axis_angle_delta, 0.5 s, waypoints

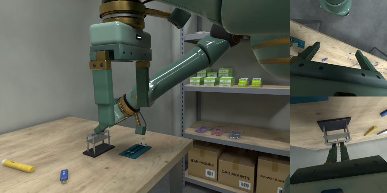R 581 -112 77, 80 2 -60, -2 100 1, 12. L 347 118 210, 0 0 -100, 0 100 0, 110. Camera 199 389 273, 39 -91 -15, -92 -39 -3

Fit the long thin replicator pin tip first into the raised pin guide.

right position: -1.0 0.0 1.0; rotation: -0.47 -0.23 -0.85 0.1; gripper: 2.4
left position: 0.0 0.0 0.0
